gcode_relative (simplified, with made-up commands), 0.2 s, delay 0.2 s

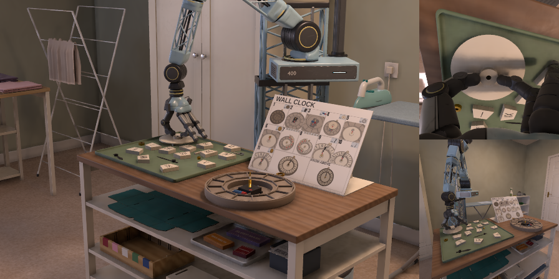R 150 -540 32, 2 2 -100, 66 75 3, 31, tips 0 -29 158, 30 121 160, 0 25 160, -30 121 160. Base. Camera 2712 -592 708, -96 7 -26, 7 100 0

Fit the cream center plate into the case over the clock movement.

G91 G1 X0.5 Y-0.4 Z1.3 A0.0 B0.0 C0.0 S16.5
M100 (index) 0.0 -1.1 1.1
M100 (ring) 0.0 -4.4 2.9
